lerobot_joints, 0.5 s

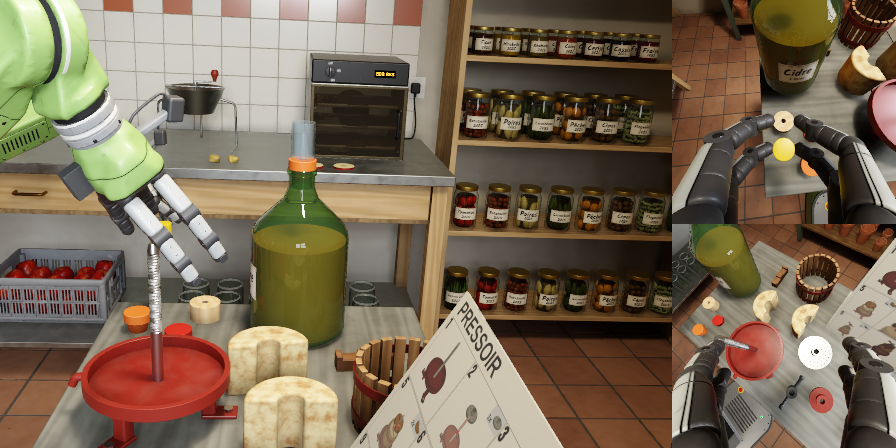R joints -11 18 33 84 149 139 -166, 596 -1 311, 30 43 -85, 74 -67 -8, 126, tips 18 -74 147, 18 74 147, -18 74 147, -18 -74 147. L joints 45 -38 65 84 56 -99 80, 450 420 190, 61 2 -79, 4 -100 0, 20, tips 18 18 147, 18 -18 147, -18 -19 146, -18 19 147. Torso joints 721. Camera 838 -675 564, -8 95 -31, 99 10 5
{"right_j1.pos": -11.3, "right_j2.pos": 17.6, "right_j3.pos": 33.1, "right_j4.pos": 83.6, "right_j5.pos": 149.1, "right_j6.pos": 139.4, "right_j7.pos": -166.3, "right_grip.pos": 100, "right_thumb_x.pos": 18.4, "right_thumb_y.pos": -73.8, "right_thumb_z.pos": 146.7, "right_index_x.pos": 18.4, "right_index_y.pos": 73.6, "right_index_z.pos": 146.7, "right_middle_x.pos": -18.4, "right_middle_y.pos": 73.6, "right_middle_z.pos": 146.7, "right_ring_x.pos": -18.4, "right_ring_y.pos": -73.6, "right_ring_z.pos": 146.7, "left_j1.pos": 45.2, "left_j2.pos": -37.8, "left_j3.pos": 65.4, "left_j4.pos": 83.5, "left_j5.pos": 55.5, "left_j6.pos": -99.1, "left_j7.pos": 80.4, "left_grip.pos": 16, "left_thumb_x.pos": 18.4, "left_thumb_y.pos": 17.8, "left_thumb_z.pos": 146.6, "left_index_x.pos": 18.4, "left_index_y.pos": -18.4, "left_index_z.pos": 146.6, "left_middle_x.pos": -18.4, "left_middle_y.pos": -19.4, "left_middle_z.pos": 146.3, "left_ring_x.pos": -18.4, "left_ring_y.pos": 19.4, "left_ring_z.pos": 146.6, "t1.pos": 721.3}

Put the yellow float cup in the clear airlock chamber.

{"right_j1.pos": -11.3, "right_j2.pos": 17.6, "right_j3.pos": 33.2, "right_j4.pos": 83.6, "right_j5.pos": 149.0, "right_j6.pos": 139.7, "right_j7.pos": -166.5, "right_grip.pos": 100, "right_thumb_x.pos": 18.4, "right_thumb_y.pos": -73.8, "right_thumb_z.pos": 146.7, "right_index_x.pos": 18.4, "right_index_y.pos": 73.6, "right_index_z.pos": 146.7, "right_middle_x.pos": -18.4, "right_middle_y.pos": 73.6, "right_middle_z.pos": 146.7, "right_ring_x.pos": -18.4, "right_ring_y.pos": -73.6, "right_ring_z.pos": 146.7, "left_j1.pos": 35.9, "left_j2.pos": -27.8, "left_j3.pos": 77.7, "left_j4.pos": 75.6, "left_j5.pos": 52.8, "left_j6.pos": -110.7, "left_j7.pos": 103.1, "left_grip.pos": 16, "left_thumb_x.pos": 18.4, "left_thumb_y.pos": 17.8, "left_thumb_z.pos": 146.6, "left_index_x.pos": 18.4, "left_index_y.pos": -19.4, "left_index_z.pos": 147.2, "left_middle_x.pos": -18.4, "left_middle_y.pos": -13.4, "left_middle_z.pos": 145.3, "left_ring_x.pos": -18.4, "left_ring_y.pos": 13.4, "left_ring_z.pos": 145.6, "t1.pos": 720.0}
